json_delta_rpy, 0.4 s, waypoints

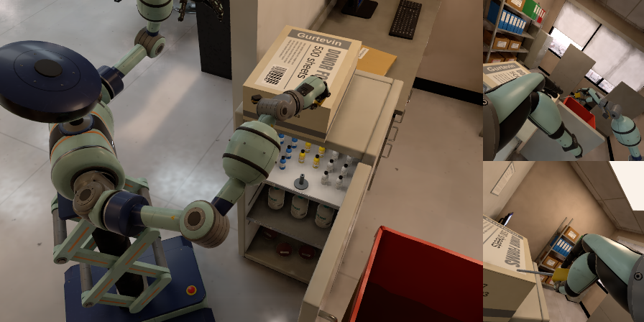R 705 -192 1289, 57 24 -79, 71 33 62, 14, tips 15 27 124, 15 68 125, 6 45 65, -10 42 58. L 463 137 1420, -7 -92 -38, -100 8 -1, 96, tips 15 12 123, 21 -106 124, 4 -106 125, -13 -107 122. Camera 208 -994 2038, 21 64 -74, 95 -32 -1

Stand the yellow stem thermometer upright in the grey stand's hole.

{"right": {"position": {"x": -12.0, "y": 8.7, "z": -118.8}, "rotation": {"roll": -18.2, "pitch": -7.1, "yaw": 17.3}, "grip": 0.00, "thumb": {"thumb_x": 1.0, "thumb_y": 5.2, "thumb_z": -1.1}, "index": {"index_x": 0.5, "index_y": -5.0, "index_z": -1.0}, "middle": {"middle_x": 0.0, "middle_y": 0.1, "middle_z": 0.2}, "ring": {"ring_x": 0.0, "ring_y": 0.2, "ring_z": -0.3}}, "left": {"position": {"x": 0.4, "y": 0.0, "z": -0.2}, "rotation": {"roll": 0.0, "pitch": -0.1, "yaw": 0.0}}}
